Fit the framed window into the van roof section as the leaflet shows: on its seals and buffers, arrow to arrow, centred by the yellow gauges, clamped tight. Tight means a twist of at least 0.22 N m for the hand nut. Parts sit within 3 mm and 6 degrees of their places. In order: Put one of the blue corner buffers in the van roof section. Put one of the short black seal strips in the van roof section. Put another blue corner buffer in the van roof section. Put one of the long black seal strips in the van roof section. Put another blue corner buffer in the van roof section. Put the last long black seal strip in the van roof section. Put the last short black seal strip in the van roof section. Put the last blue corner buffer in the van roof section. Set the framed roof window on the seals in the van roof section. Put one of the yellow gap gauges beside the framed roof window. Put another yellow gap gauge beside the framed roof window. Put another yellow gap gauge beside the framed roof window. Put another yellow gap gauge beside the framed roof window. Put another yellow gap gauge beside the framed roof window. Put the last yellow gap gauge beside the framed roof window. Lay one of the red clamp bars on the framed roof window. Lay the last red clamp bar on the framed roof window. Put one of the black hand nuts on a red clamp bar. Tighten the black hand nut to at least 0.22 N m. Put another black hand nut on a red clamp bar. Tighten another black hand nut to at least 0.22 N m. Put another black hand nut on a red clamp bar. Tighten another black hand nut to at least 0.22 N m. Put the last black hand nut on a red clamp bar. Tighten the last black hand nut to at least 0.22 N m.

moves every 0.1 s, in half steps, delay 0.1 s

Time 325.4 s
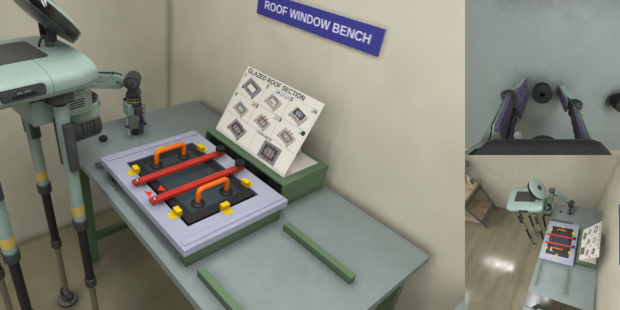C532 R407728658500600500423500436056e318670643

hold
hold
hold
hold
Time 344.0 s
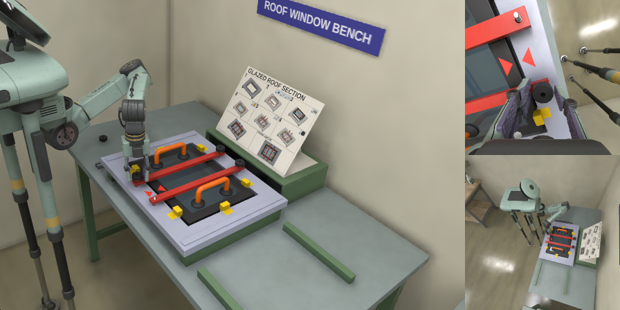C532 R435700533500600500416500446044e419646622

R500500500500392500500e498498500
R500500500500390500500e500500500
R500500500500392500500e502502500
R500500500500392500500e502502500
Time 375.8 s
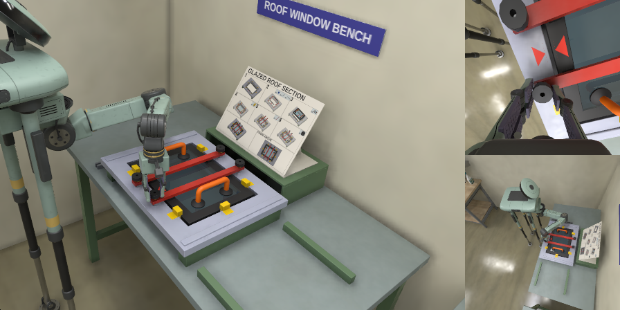C532 R454700510500600500594500534034e442661597

hold
R502500500500454498510e495484503
R502500500500408498500e490470506
R502502499500392500500e488464505
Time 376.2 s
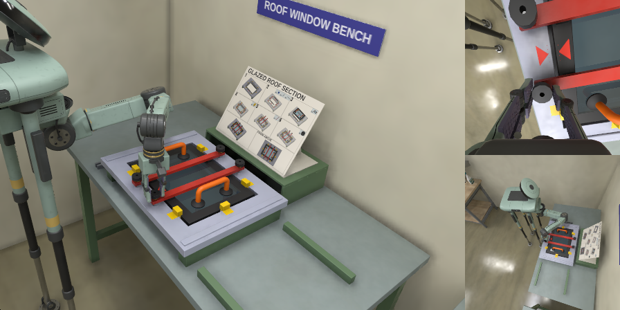C532 R454700510500600500579500562041e441658597

R500502498500388502500
R500498500500392500500e486462505
R500498502500394500500
R500500500500394500500e483460504
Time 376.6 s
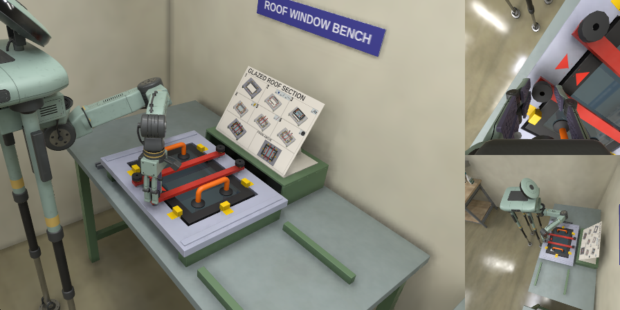C532 R454700510500600500507500600044e438650598

R500502500500392500500
R500500500500390500500e496490501
R498498500500390500500
R500500500500392500500e502506500
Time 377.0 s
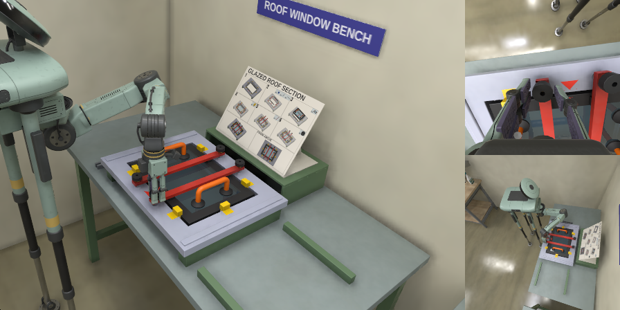C532 R454700510500600500432500573044e436645598

R500500500500392500500e501506502
R500500500500390500500e504510501
R500500500500392500500
R500500500500392500500e500500500
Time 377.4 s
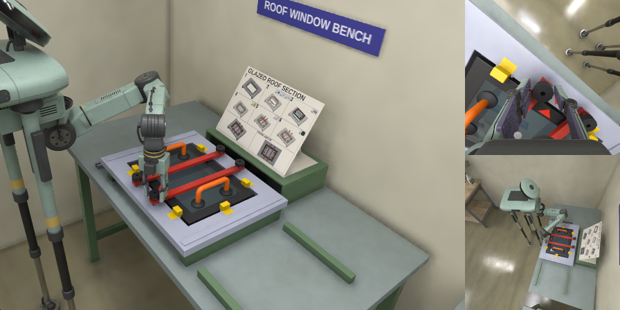C532 R454700510500600500400500499044e436646598

R500500500500392500500
R500500500500390500500e502506500
R500500500500392500500
R500500500500390500500e504508501
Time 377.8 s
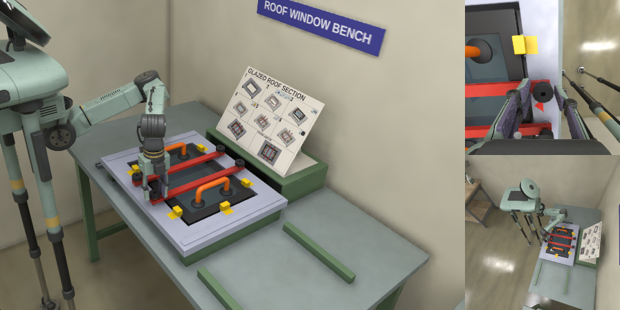C532 R454700510500600500441500419044e436646598

R500500500500390500500
R500502500500394500500e500500500
R500500500500394500500e500500500
R500500500500392500500e502506500
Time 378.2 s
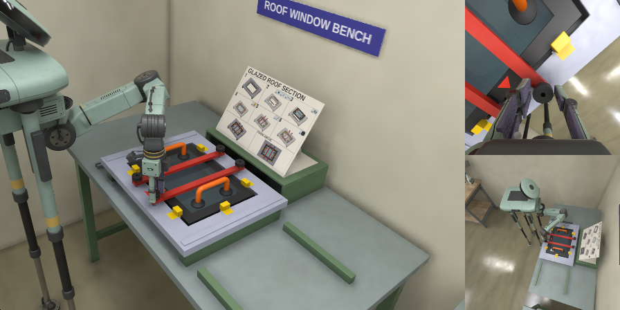C532 R454700510500600500507500400044e436646598

R500500500500390500500e500502500
R500500500500394500500e502504500
R500498500500394500500e500500500
R500500500500390500500
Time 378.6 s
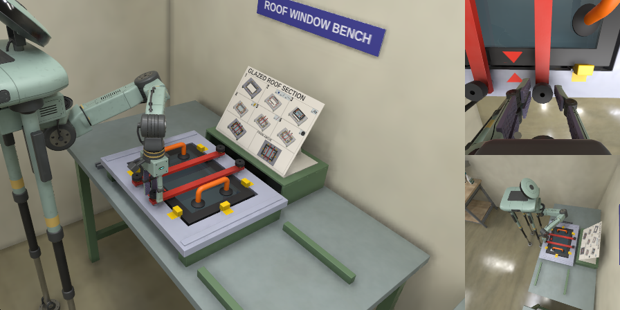C532 R454700510500600500584500446044e437646598

R500500500500408500484
R500500500500482500500
R500500500500566500500
R500500500500602500500e516538502
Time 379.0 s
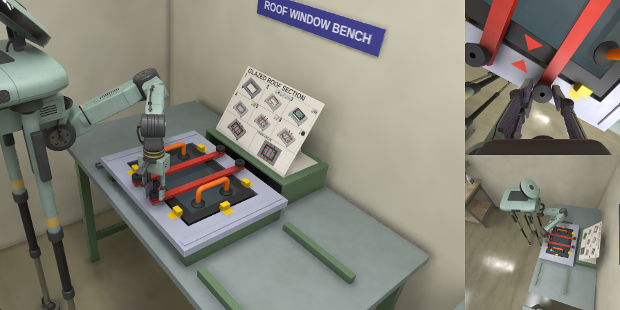C532 R454700510500600500581500441035e437647598

R500500500500608500500
R500500500500610500500e515538499
R500500500500612500500
R500500500500610500490e509526498
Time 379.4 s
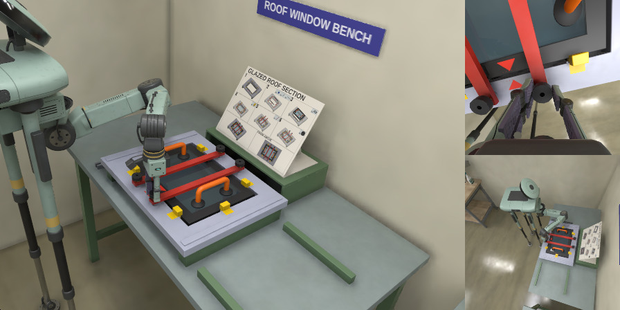C532 R454700510500600500511500401034e440655598

R500500502500608500500e500502502
R500500502500610500500e500502502
R500500502500610500500e498494501
R501500502500608500500e500500502
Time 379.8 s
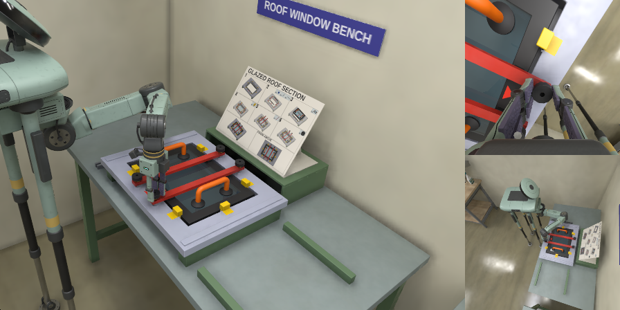C532 R454700510500600500442500419034e440655598

R501500502500608500500e502508500
R501500502500610500500e498496501
R501502502500610500500e500502500
R501502502500608500500e498494501
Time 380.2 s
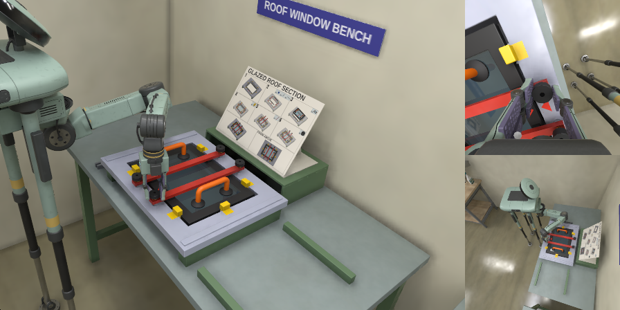C532 R454700510500600500400500498034e440656598

R501502502500610500500e500500500
R501502502500610500500e498496501
R503502503500610500500e498496501
R503502503500610500500
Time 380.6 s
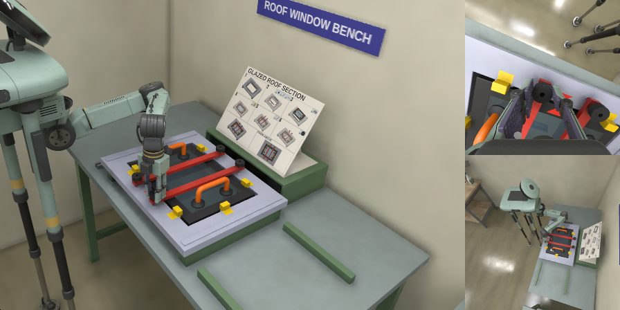C532 R454700510500600500432500573034e440655598

R503502503500608500500e500500500
R504502501500608498500e498492500
R504502501500610498500e498494500
R504502501500608500500e498496500
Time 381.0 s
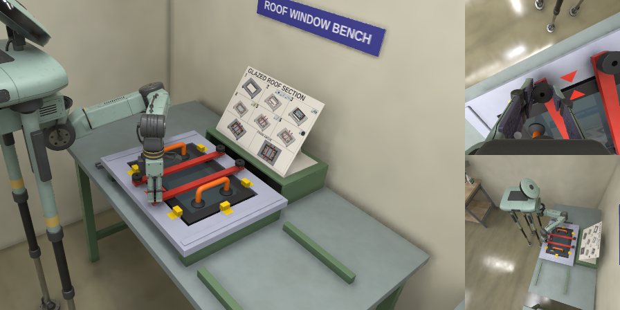C532 R454700510499600500508500600034e440656598

R504502501500608498500e500502500
R504502501500608498500e498494501
R502502500500608500500e502504500
R502502500500610500500
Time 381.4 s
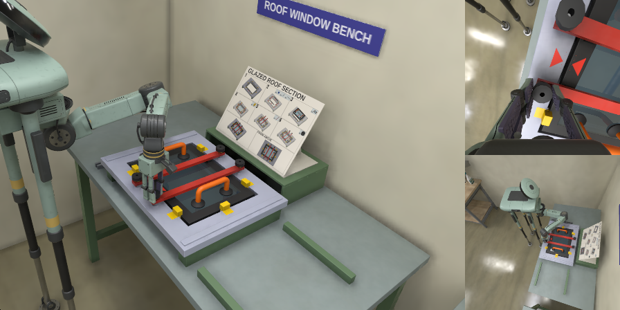C532 R454700510500600500571500570034e440656598

R502502500500604500500e510528494
R502502500500564500500
R502502500500522500500
hold
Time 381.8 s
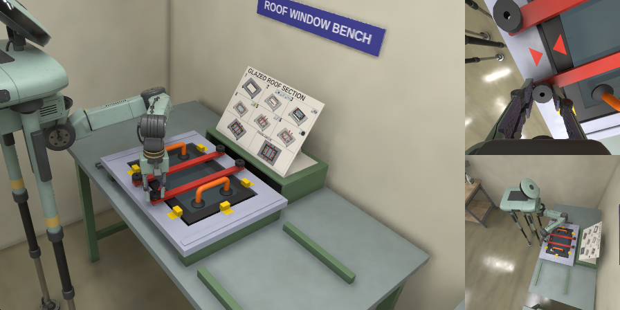C532 R454700510500600500596500528034e442660597

hold
R502502500500454500510
R502502500500406498500e490472506
R502500500500390498500
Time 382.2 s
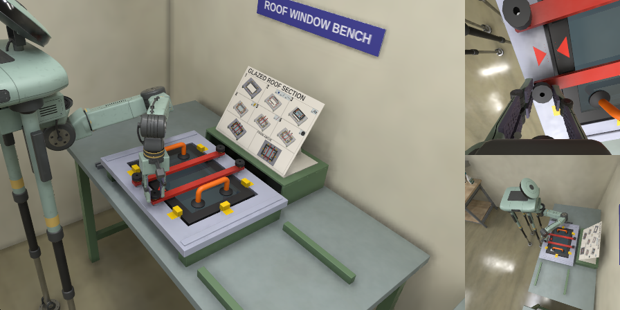C532 R454700510500600500581500558039e441658597

R498498500500390500500e486462505
R500500498498388500500e485458505
R500500500498388500500
R500500500500390500500e485462505
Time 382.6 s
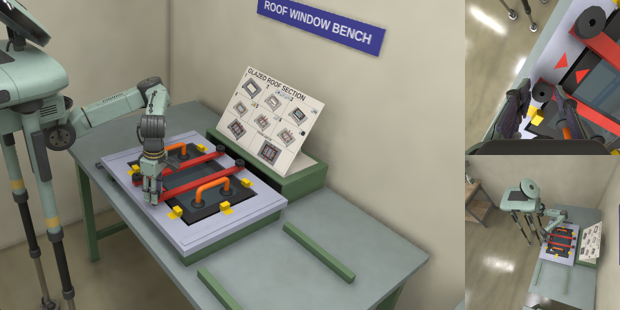C532 R454700510500600500512500599044e438650598

R500500500500390502500e490474500
R500498500500390500500e496490501
R500500500500392500500e502504500
R500500500500392500500e500500500
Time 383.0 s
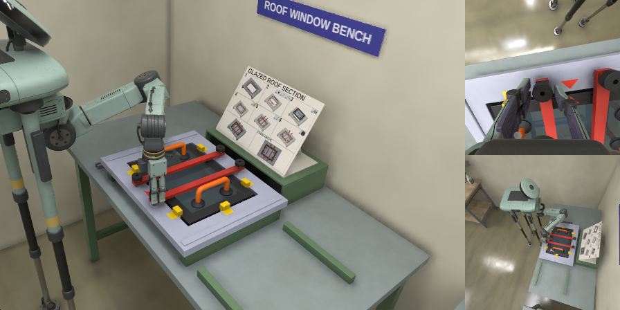C532 R454700510500600500435500576044e437646598

R500500500500390500500e502504500
R500500500500390500500e502504500
R500502500500388500500
R500500500500390500500e498498501
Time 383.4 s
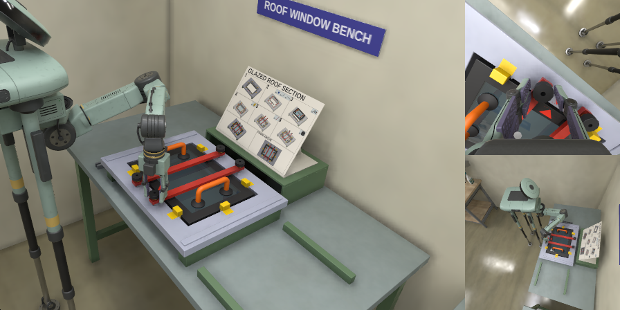C532 R454700510500600500400500502044e436646598

R498500500500392500500e500502502
R500500500500392500500e502506500
R500500500500392500500e500500500
R500500500500390500500e502504500
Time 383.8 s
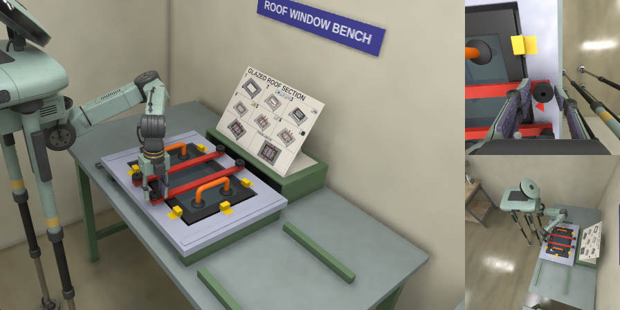C532 R454700510500600500431500428044e436646598

R500500500500390500500e502504500
R500500500500390500500e502506500
R500500500500390500500
R500500500500390500500e500500502
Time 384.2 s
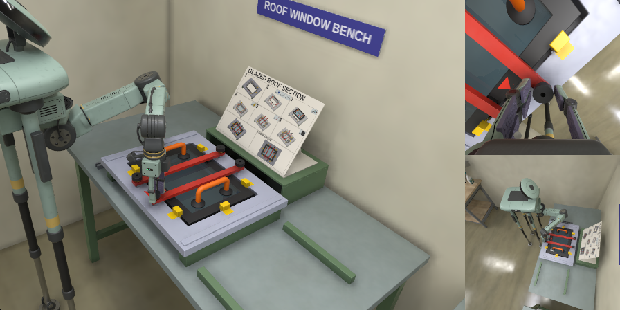C532 R454700510500600500517500402044e436646598

R500500500500390500500
R500500500500390500500e502504500
R500500500500390500500
R500500500498392500500
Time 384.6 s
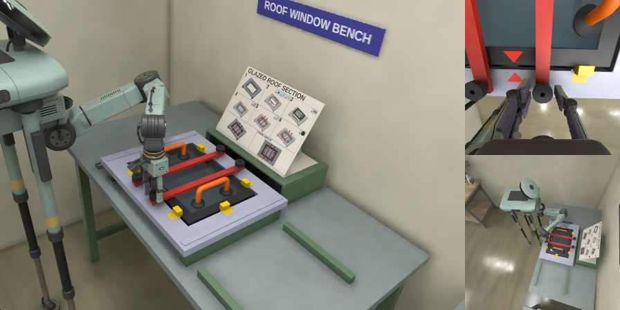C532 R454700510500600500584500446044e436646598

R500500500500406498484
R500500500500482500500
R500500500500566500500
R502500500500602500500
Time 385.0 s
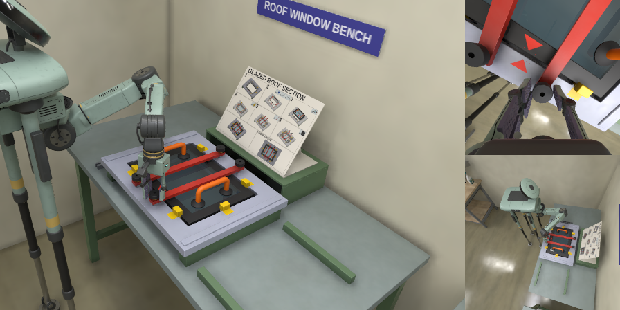C532 R454700510500600500582500442035e436645598

R500500500500610500500e517540498
R500500500500610500500
R500500500500610500500
R500500500500608500492e513536497
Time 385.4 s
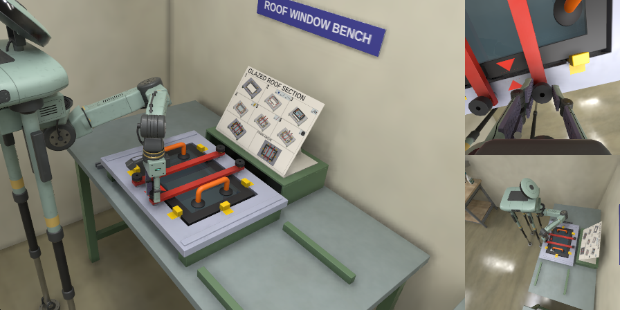C532 R454700510500600500521500402034e440654598

R500500502500608500500e502508499
R500500502500610500500e498496501
R500500502500610500500e500502500
R501500502500608500500e498494501
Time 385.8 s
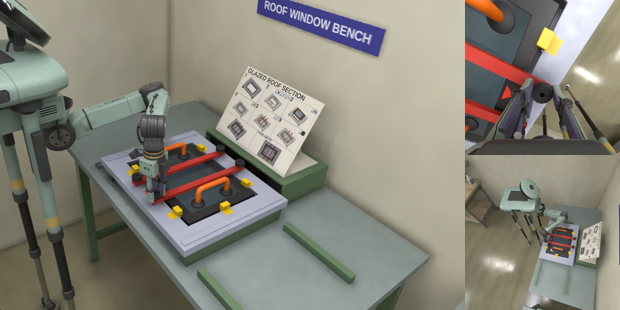C532 R454700510500600500434500424034e440656598

R501500502500610500500e500500500
R501500502500610500500e498494501
R501500502500610500500e500500500
R501500502500606500500e502508500
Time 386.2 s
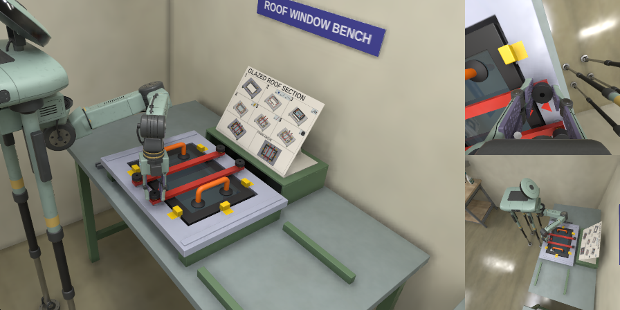C532 R454700510500600500400500498034e440656598

R503500503500610500500e500500502
R503500503500610500500e500502500
R503500503500608500500e498494501
R503500503500608500500e500500502
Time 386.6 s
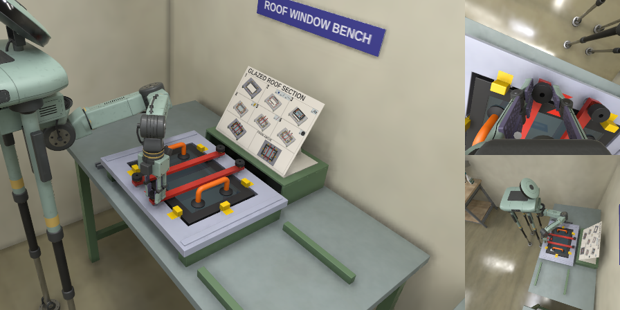C532 R454700510500600500424500565034e440656598

R504500501500610498500e502506500
R504500501500610498500e498494501
R504500501500610500500e500500500
R504500501500608500500e498494501
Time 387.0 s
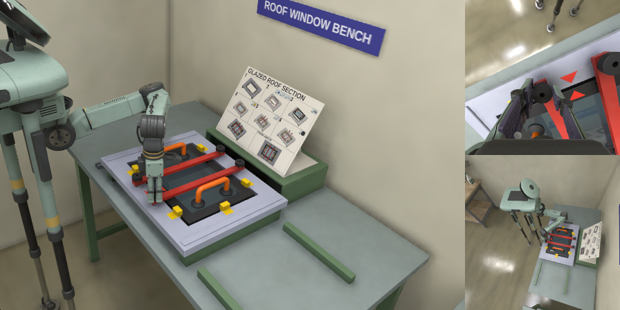C532 R454700510500600500497500600034e440656598

R504500501500608500500e500500502
R504500501498610500500e502508500
R502500499498610500500e500500502
R502500499498612500500e500502500
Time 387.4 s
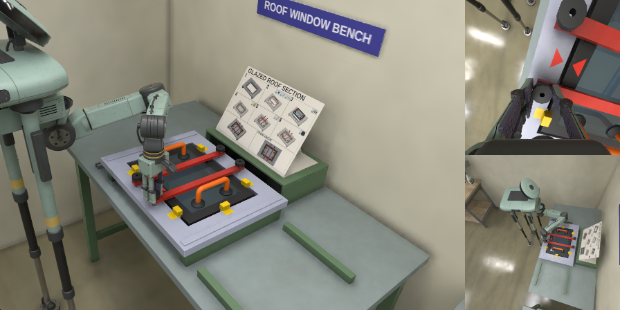C532 R454700510500600500572500570034e440656598

R502500499498600500500
R502500499498562500500
R502500500498522500500
hold
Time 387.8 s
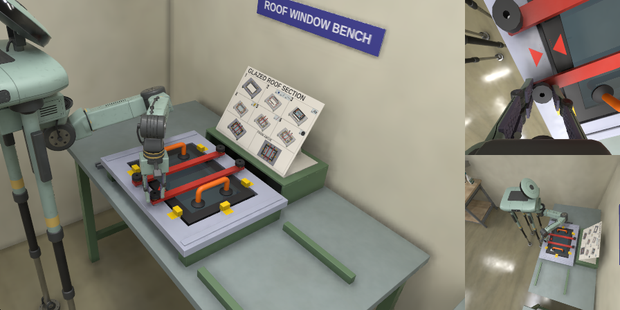C532 R454700510500600500596500528034e441660597

R502500499500500500500
hold
hold
R500500500500500500500
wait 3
R500500498500452500510
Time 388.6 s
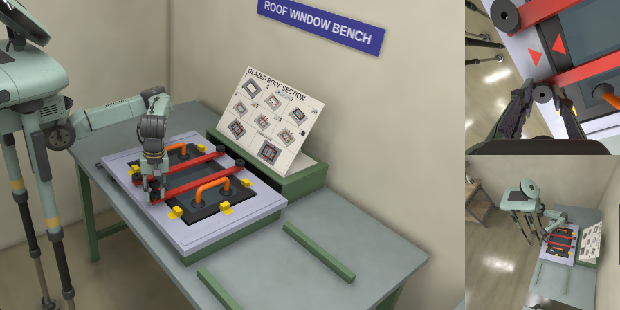C532 R454700510500600500596500527034e441660597

R502500499500406500500e490472506
R502500500500392500500
R500500500500388500500e486462507
R498500500498390500500
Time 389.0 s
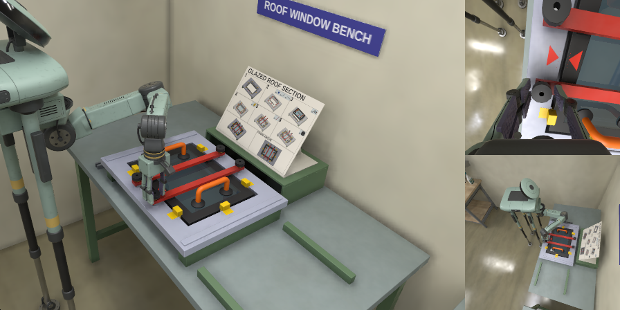C532 R454700510500600500542500591044e439653598

R500500500500388500500e483456504
R500500500500390500500
R500498500500390500500e496492501
R500500500500388500500
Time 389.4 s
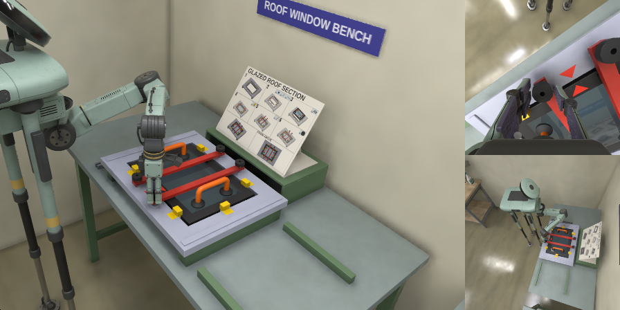C532 R454700510500600500471500596044e437647598

R500502500500390500500e502504500
R500500500500390500500
R500500500500388500500e502504500
R500500500500392500500
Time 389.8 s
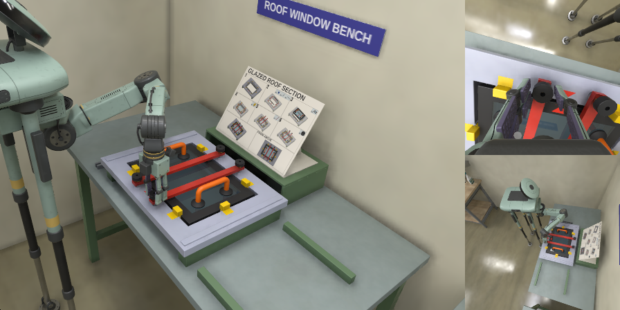C532 R454700510500600500406500533044e437647598

R500500500500392500500e504510501
R500500500500390500500
R500500500500390500500e500500500
R500498500500388500500e500500500
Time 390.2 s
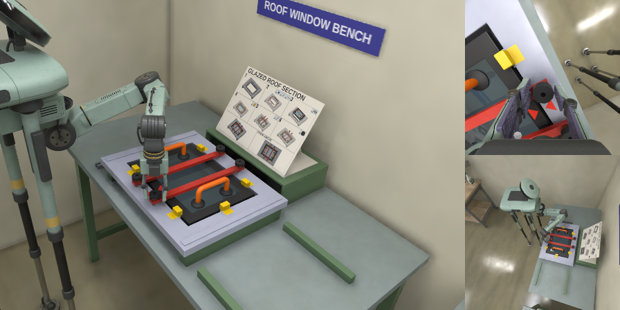C532 R454700510500600500408500461044e437647598

R500500500500390500500e502504500
R500500500500388500500e500498500
R500500500500392500500
R500500500500392500500e500502502
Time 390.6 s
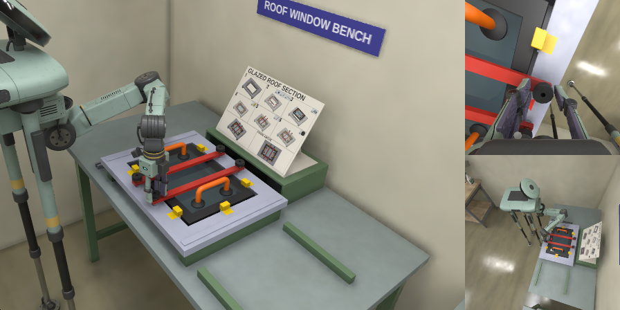C532 R454700510500600501476501403044e436645598

R500500500500390500500
R500500500498390500500e502506500
R500500500500392500500e501504502
R500502500500390500500e504510501
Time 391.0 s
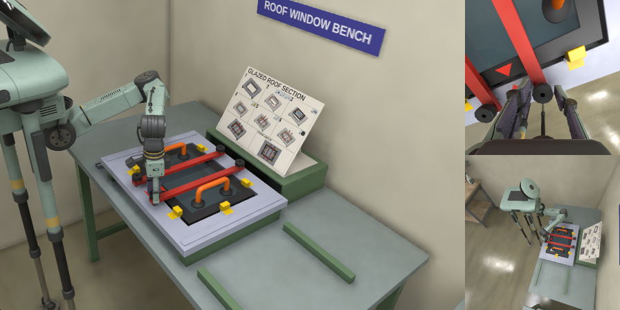C532 R454700510500600500546500411044e436646598

R500500500500388500500
R500500500500392500500
R500500500500408500484e496492499
R500500500500484500500
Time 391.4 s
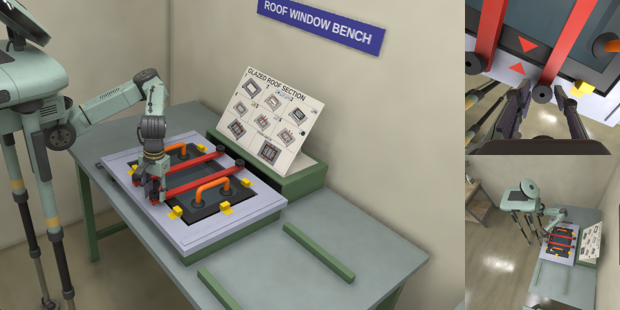C532 R454700510500600500596500471042e436644598

R500500500500566500500
R500500500500602500500
R500500500500612500500
R500500500500608500500
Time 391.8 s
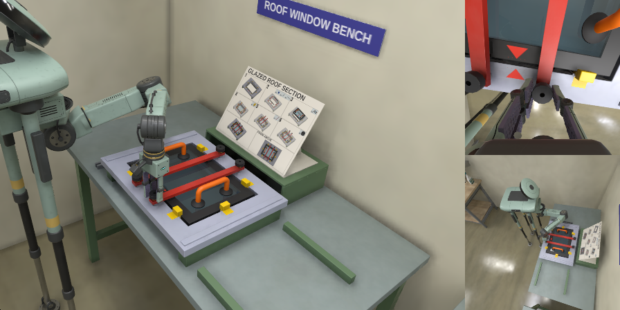C532 R454701510500600500551500414034e439653598

R500500500500608500500e509524498
R500500500500610500490e500498502
R500500500500612500500e500500500
R500500500500610500500e498494501
